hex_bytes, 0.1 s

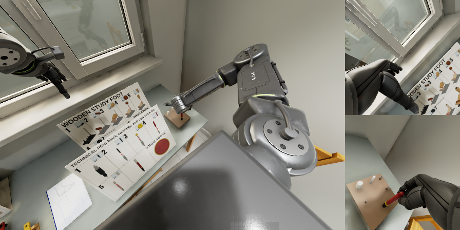R 65 574 424, -2 100 0, 46 1 89, 0, tips 10 38 102, 20 50 106, 5 42 104, -9 35 48, -18 35 43. L -362 264 296, 0 100 0, 59 0 -81, 81, tips 13 10 103, 18 -89 104, 3 -90 105, -11 -90 102, -24 -88 86. Base. Head -36 55. Camera 706, 0 82 57, 100 0 0

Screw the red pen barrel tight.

80080080080080191DFFF7E380A7FF80580E80580080080080480B7F4800800800800800800800800800000800800800800800800800800800800800800800800800800800800800800
